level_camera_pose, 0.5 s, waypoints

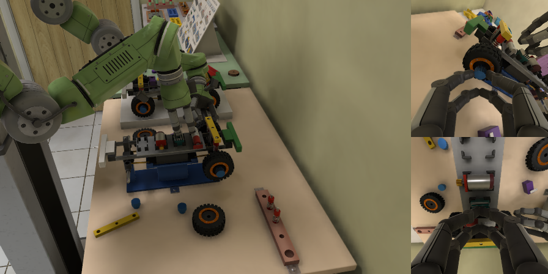R -55 506 742, 17 99 3, -17 0 99, 0, tips 19 -4 144, 18 5 144, -18 5 146, -18 -4 146. L -13 590 873, 9 44 -89, -78 -53 -34, 17, tips 18 17 146, 18 -16 146, -18 -6 143, -18 6 143. Base. Camera 670, 0 58 81, 100 0 0
R486626435517599503483500599000t500500500i500500500m500500500r500500500 L497647468509544411422447466017t500500500i500500500m500500500r500500500 B500500500

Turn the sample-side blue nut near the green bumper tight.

R486629435517598503483500599000t500528481i500459469m500458467r500542466 L500648469526543413404521482002t500486494i500518492m500510495r500490495
